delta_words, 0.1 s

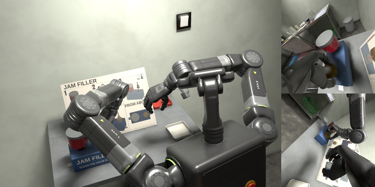R 17 761 1089, -6 96 29, -98 0 -21, 32, tips 15 23 124, 21 71 126, 4 71 125, -13 71 122, -28 73 109. L -220 840 1024, 0 100 0, 68 0 74, 60, tips 15 -9 125, 23 -84 125, 7 -85 125, -10 -40 66, -22 -39 60. Base. Camera 955, -4 53 85, 100 7 0

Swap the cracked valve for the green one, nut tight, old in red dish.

R right 0 open 1t500500500m500501500r500500500l501500499 L right 1 near 1 cw 1 close 6t500495500i500503500m499504500l500500500 B500500500
